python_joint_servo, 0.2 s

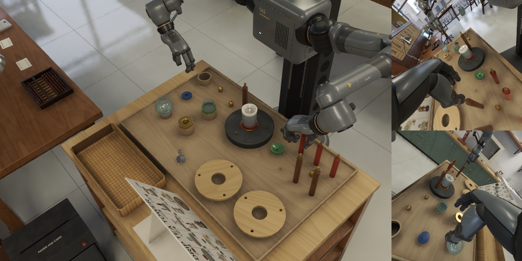R joints 87 71 -62 107 126 -70 -35, 520 -83 229, 0 0 -100, -1 100 0, 71, tips 16 3 123, 28 90 125, 6 90 124, -13 40 67. L joints 76 111 -70 93 145 -86 -75, 449 458 210, 0 -1 -100, -23 97 -1, 35, tips 16 -21 123, 26 -73 125, 6 -72 124, -13 -41 66. Torso joints 544. Base. Camera 1092 943 1173, -33 -57 -75, -81 58 -9
right.servo_j([1.520, 1.240, -1.085, 1.872, 2.207, -1.215, -0.606])
right.gripper.move(0.071)
right.move_thumb(0.016, 0.003, 0.123)
right.move_index(0.028, 0.090, 0.125)
right.move_middle(0.006, 0.090, 0.124)
right.move_ring(-0.013, 0.040, 0.067)
left.servo_j([1.332, 1.944, -1.227, 1.627, 2.526, -1.507, -1.310])
left.gripper.move(0.035)
left.move_thumb(0.016, -0.021, 0.123)
left.move_index(0.026, -0.073, 0.125)
left.move_middle(0.006, -0.072, 0.124)
left.move_ring(-0.013, -0.041, 0.066)
torso.move(0.544)
base.move(0.000, 0.000, 0.000)

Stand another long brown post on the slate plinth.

right.servo_j([1.520, 1.241, -1.085, 1.872, 2.208, -1.215, -0.607])
right.move_ring(-0.013, 0.041, 0.066)
left.servo_j([1.313, 1.920, -1.236, 1.553, 2.514, -1.518, -1.344])
left.gripper.move(0.036)
